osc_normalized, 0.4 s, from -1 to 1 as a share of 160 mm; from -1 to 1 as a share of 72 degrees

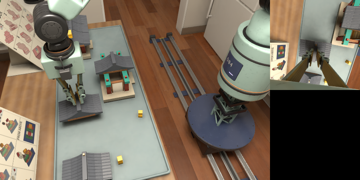R 932 112 132, 1 0 -100, -100 -3 -1, 15. Camera 820 652 771, -15 -63 -76, -97 23 0

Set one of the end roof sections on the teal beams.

[-0.150, -0.224, 0.496, 0.000, 0.000, 0.000, 0.90]
